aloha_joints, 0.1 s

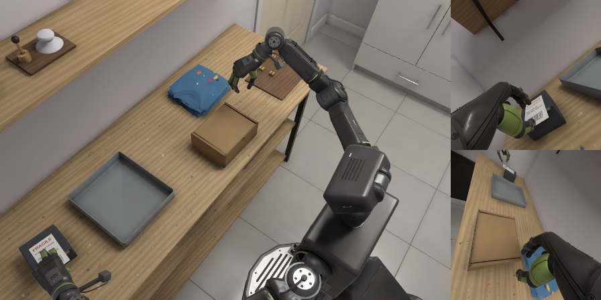R joints 97 40 -57 58 95 -93 -32, 586 -275 996, 0 0 -100, 59 81 0, 32, tips 15 23 125, 23 70 125, 7 71 125, -10 41 66, -22 39 60. L joints 89 67 -79 46 132 -41 -53, 637 577 920, 54 -11 -83, -82 15 -55, 29, tips 15 -24 124, 24 -69 126, 6 -69 126, -10 -40 66, -21 -39 59. Torso joints 234. Base. Camera 57 583 2015, 33 -47 -82, -80 -60 3
[1.555, 1.166, -1.381, 0.804, 2.305, -0.717, -0.920, 0.31, 0.015, -0.024, 0.124, 0.024, -0.069, 0.126, 0.006, -0.069, 0.126, -0.010, -0.040, 0.066, -0.021, -0.039, 0.059, 1.685, 0.702, -0.991, 1.014, 1.664, -1.629, -0.560, 0.34, 0.015, 0.023, 0.125, 0.023, 0.070, 0.125, 0.007, 0.071, 0.125, -0.010, 0.041, 0.066, -0.022, 0.039, 0.060, 0.234, 0.000, 0.000, 0.000]

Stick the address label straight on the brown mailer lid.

[1.549, 1.146, -1.363, 0.745, 2.320, -0.743, -0.964, 0.31, 0.015, -0.024, 0.124, 0.024, -0.069, 0.125, 0.006, -0.069, 0.126, -0.010, -0.040, 0.066, -0.021, -0.039, 0.059, 1.685, 0.703, -0.991, 1.017, 1.665, -1.629, -0.559, 0.33, 0.015, 0.023, 0.124, 0.023, 0.070, 0.126, 0.007, 0.071, 0.125, -0.010, 0.041, 0.065, -0.021, 0.039, 0.060, 0.234, 0.000, 0.000, 0.000]
